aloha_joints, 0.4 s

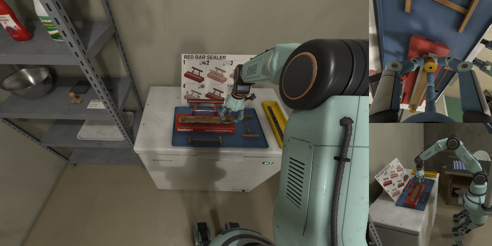R joints 2 31 90 1 51 -169, 530 -21 96, 1 0 -100, -97 23 0, 33, tips 0 -25 146, 21 13 146, -21 12 146. Torso joints 272. Base. Head 0 52. Camera 48 210 665, 62 0 -79, 0 -100 0
[0.041, 0.535, 1.576, 0.011, 0.885, -2.955, 0.24, 0.000, -0.025, 0.146, 0.021, 0.013, 0.146, -0.021, 0.012, 0.146, 0.272, 0.000, 0.000, 0.000, 0.000, 0.906]

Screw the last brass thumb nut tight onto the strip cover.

[0.041, 0.535, 1.576, 0.012, 0.885, -2.951, 0.19, 0.000, -0.021, 0.146, 0.018, 0.010, 0.146, -0.018, 0.010, 0.146, 0.272, 0.000, 0.000, 0.000, 0.000, 0.906]
